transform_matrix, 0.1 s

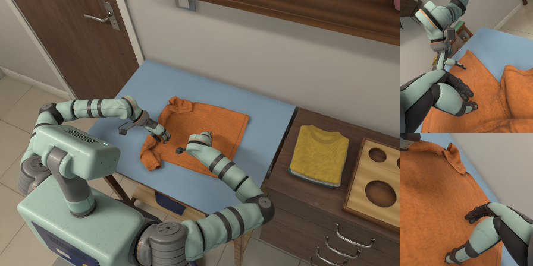R 534 -100 13, 0 0 -100, 97 25 0, 71, tips 13 -3 105, 18 81 105, 3 81 105. L 473 59 52, 1 -9 -100, -17 98 -9, 10, tips 12 -28 105, 17 -50 105, 3 -51 105. Base. Camera -14 -481 1125, 45 32 -83, 46 -88 -10
right matrix: -0.253 0.968 0.004 0.534 0.968 0.253 0.001 -0.100 0.000 0.004 -1.000 0.013; gripper: 0.071; thumb: 0.013 -0.003 0.105; index: 0.018 0.081 0.105; middle: 0.003 0.081 0.105
left matrix: -0.985 -0.173 0.015 0.473 -0.173 0.981 -0.086 0.059 0.000 -0.088 -0.996 0.052; gripper: 0.010; thumb: 0.012 -0.028 0.105; index: 0.017 -0.050 0.105; middle: 0.003 -0.051 0.105
base: 0.000 0.000 0.000

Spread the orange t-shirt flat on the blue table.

right matrix: -0.253 0.968 0.003 0.534 0.968 0.253 0.001 -0.101 0.000 0.003 -1.000 0.012; gripper: 0.070; middle: 0.004 0.080 0.105
left matrix: -0.985 -0.173 0.014 0.474 -0.173 0.981 -0.086 0.059 0.001 -0.087 -0.996 0.052; index: 0.017 -0.051 0.105; middle: 0.003 -0.051 0.106
